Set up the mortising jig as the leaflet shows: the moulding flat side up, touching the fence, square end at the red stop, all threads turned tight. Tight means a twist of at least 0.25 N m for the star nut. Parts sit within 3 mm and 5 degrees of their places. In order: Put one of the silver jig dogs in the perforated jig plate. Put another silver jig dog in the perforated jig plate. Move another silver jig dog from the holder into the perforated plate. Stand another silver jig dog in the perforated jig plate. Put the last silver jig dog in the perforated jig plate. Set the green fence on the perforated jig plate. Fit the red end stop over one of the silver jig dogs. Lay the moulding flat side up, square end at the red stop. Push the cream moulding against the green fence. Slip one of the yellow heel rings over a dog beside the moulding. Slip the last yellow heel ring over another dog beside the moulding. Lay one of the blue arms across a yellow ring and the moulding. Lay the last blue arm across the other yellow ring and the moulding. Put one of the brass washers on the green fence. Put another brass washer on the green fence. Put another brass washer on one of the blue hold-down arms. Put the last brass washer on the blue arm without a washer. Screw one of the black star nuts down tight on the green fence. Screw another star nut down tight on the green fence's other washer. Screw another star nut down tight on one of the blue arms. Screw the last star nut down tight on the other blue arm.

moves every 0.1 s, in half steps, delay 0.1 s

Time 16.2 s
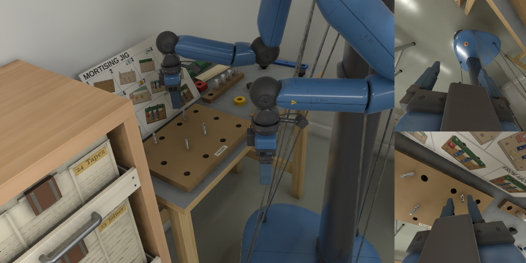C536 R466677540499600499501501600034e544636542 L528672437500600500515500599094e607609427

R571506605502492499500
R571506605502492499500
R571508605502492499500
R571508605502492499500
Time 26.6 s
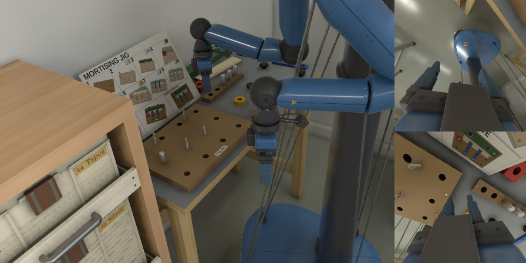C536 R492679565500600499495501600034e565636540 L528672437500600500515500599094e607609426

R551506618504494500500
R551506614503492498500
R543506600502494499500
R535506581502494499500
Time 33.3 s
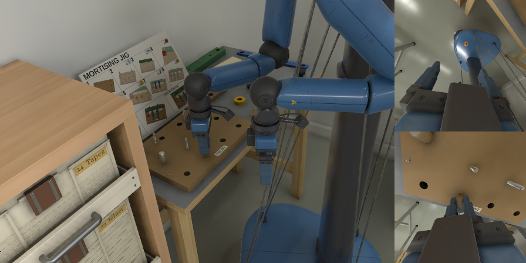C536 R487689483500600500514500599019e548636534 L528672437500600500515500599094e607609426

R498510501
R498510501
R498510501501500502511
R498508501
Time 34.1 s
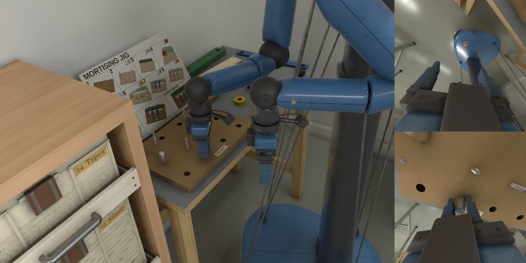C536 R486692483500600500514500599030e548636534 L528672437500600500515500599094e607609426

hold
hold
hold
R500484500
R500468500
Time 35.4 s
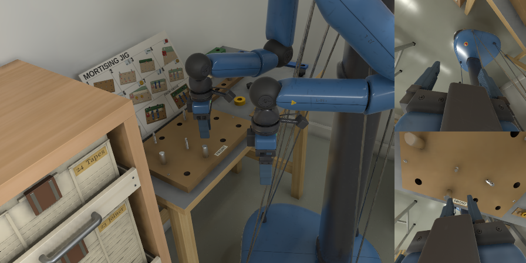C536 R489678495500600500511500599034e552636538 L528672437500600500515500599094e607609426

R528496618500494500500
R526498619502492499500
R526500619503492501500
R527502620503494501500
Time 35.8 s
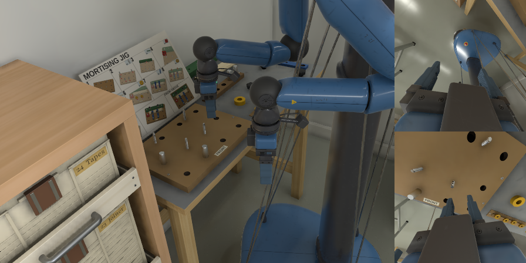C536 R495677520500600499506501600034e567636545 L528672437500600500515500599094e607609426

R525502621502494499500
R525504621502494499500
R525506621503492501500
R525506621503492501500
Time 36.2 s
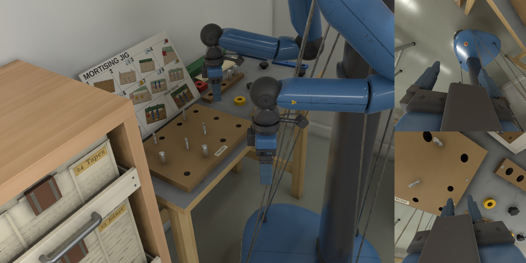C536 R501678547500600499501501600034e578634541 L528672437500600500515500599094e607609426

R525506621503494501500
R526506623502494499500
R526506623502492499500
R526506623502492499500
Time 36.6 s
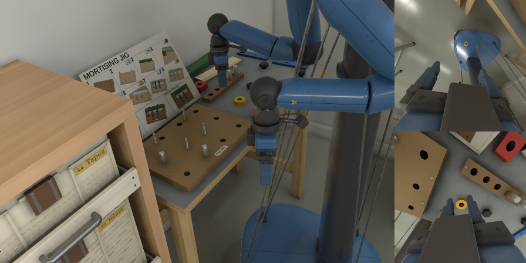C536 R507679573500600499496501600034e575635533 L528672437500600500515500599094e607609426

R526506623504494500500
R524506620504494500500
R521504605502494499500
R518504584502494499500
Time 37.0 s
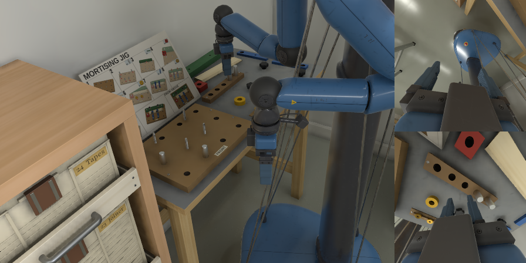C536 R512680598499600499490501600034e563636536 L528672437500600500515500599094e607609426

R513504555
R505502529502498499500
hold
hold
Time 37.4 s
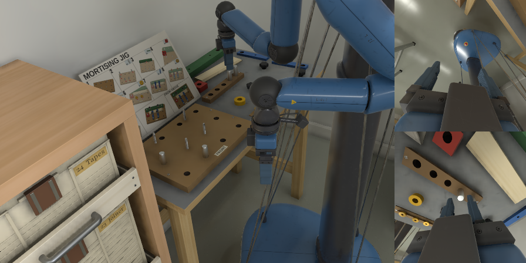C536 R514681609500600500488500599034e558637543 L528672437500600500515500599094e607609426

R500500500
hold
R500502500
R500514500
R500528500
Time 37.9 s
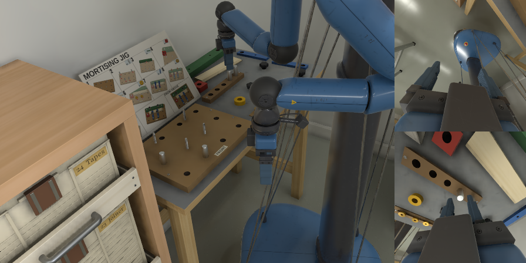C536 R514681608500600500488500599034e558637543 L528672437500600500515500599094e607609426

R500542500
R499548498
R500538500
R500522500
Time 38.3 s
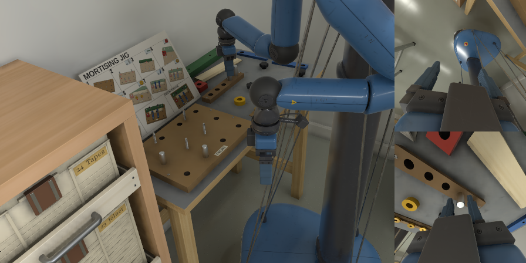C536 R514689608500600500488500599034e558637542 L528672437500600500515500599094e607609426

R500508500
hold
hold
R500500500500500500476
hold
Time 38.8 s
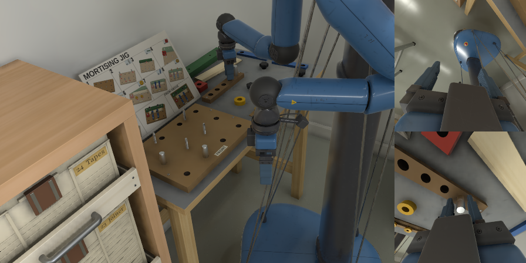C536 R514692608500600500488500599034e558637542 L528672437500600500515500599094e607609426

hold
hold
R500500500
hold
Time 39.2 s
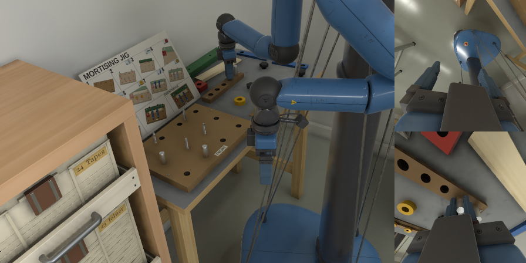C536 R514692608500600500488500599019e558637542 L528672437500600500515500599094e607609426

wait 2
R500490500
R500480500
R500474500
R499472498
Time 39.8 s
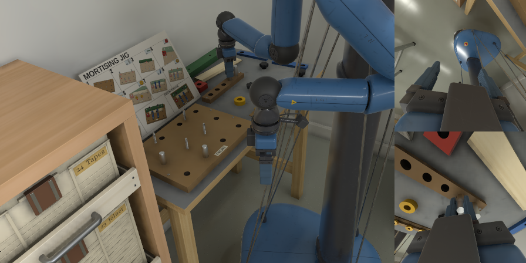C536 R514690608500600500488500599019e558637542 L528672437500600500515500599094e607609426

R499474494
R496476484500502500500
R485480458500504500500
R476482429500506500500
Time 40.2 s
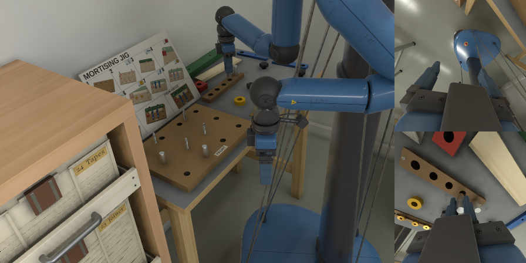C536 R513684606500600500489500599019e559637541 L528672437500600500515500599094e607609426

R473486400500508500500
R474488381498508501500
R476490373498508501500
R480492371498508501500
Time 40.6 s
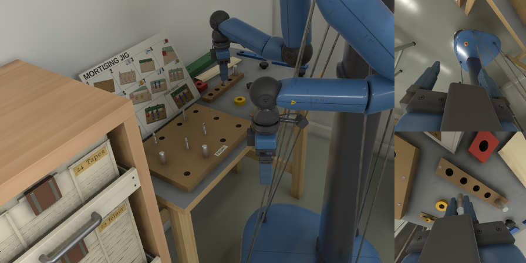C536 R508681583500600501495499600019e567636534 L528672437500600500515500599094e607609426

R486496370498508501500
R488498369498508501500
R489500368498510501500
R492502369497510499500
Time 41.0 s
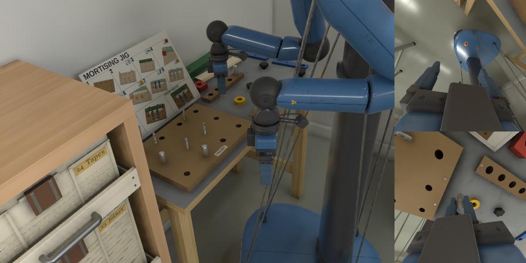C536 R504680555500600501501499600019e580634535 L528672437500600500515500599094e607609426

R494502368496508500500
R494504368497508502500
R492508369498508501500
R490510372497508499500
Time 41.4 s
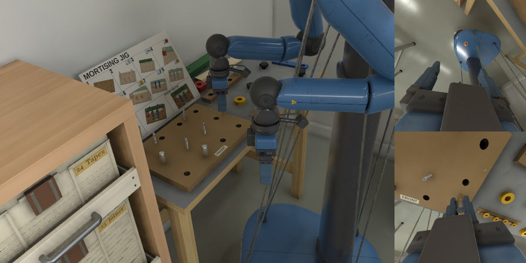C536 R503681526499600501508499600019e581634547 L528672437500600500515500599094e607609426

R491510388497508499500
R491512408497508499500
R492512442
R495512471
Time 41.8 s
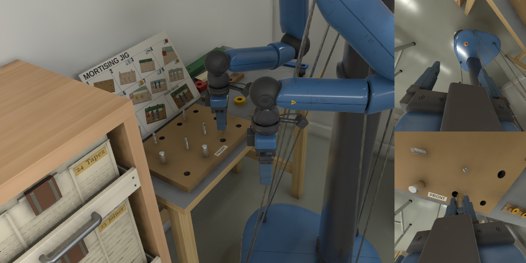C536 R501684504500600500513500599019e568636548 L528672437500600500515500599094e607609426

R499508489498502501500
R501502497500502500500
hold
hold
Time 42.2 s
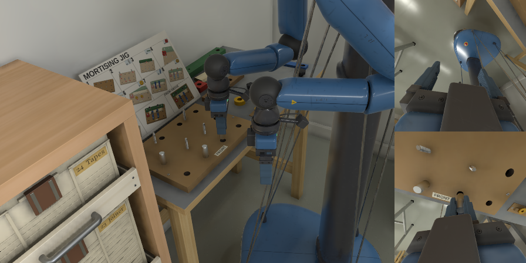C536 R501685502500600500514500599019e566636548 L528672437500600500515500599094e607609426

hold
R497504499
R498508501
R500510500
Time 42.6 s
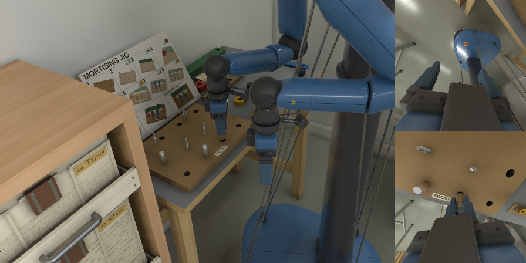C536 R501686502500600500514500599019e566636547 L528672437500600500515500599094e607609426

R500510500
R500510500
R500510500
R500510500
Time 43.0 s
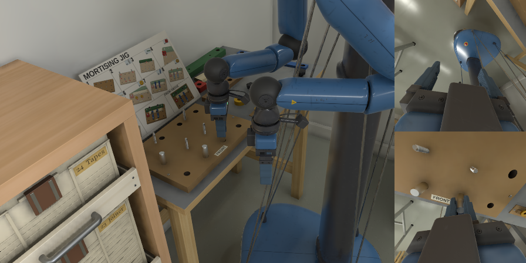C536 R501688502500600500514500599019e566636547 L528672437500600500515500599094e607609426

R500512500
R500510500
R500510500
R500510500
